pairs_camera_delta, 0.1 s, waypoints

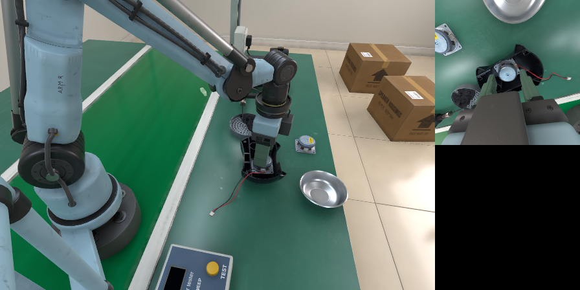R 111 18 568, 1 73 68, -38 63 -67, 52. Camera 458, -1 -73 -68

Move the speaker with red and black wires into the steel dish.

position x=+0 y=+16 z=+15 rotation rx=+0.0 ry=-0.2 rz=-0.2
